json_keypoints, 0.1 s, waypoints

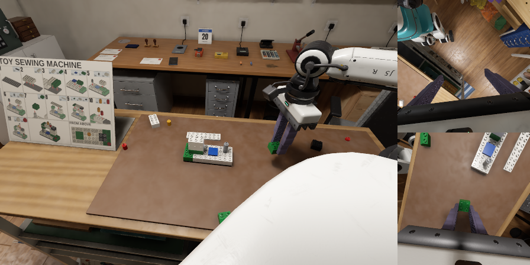R 250 -494 959, -1 0 -100, 81 -58 0, 30. L 332 376 1275, 0 0 -100, 0 100 0, 128. Base. Head -43 43. Camera 130 -56 1373, 54 -50 -68, -68 -73 0
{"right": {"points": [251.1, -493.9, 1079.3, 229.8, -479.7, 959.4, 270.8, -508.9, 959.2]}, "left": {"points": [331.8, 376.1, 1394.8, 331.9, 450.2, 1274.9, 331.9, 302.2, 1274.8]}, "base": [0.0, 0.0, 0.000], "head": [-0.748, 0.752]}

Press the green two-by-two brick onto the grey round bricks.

{"right": {"points": [324.2, -435.4, 1092.6, 309.4, -421.6, 972.6, 338.3, -449.9, 972.6]}, "left": {"points": [331.2, 376.9, 1395.1, 331.2, 450.9, 1275.1, 331.3, 302.9, 1275.1]}, "head": [-0.737, 0.750]}
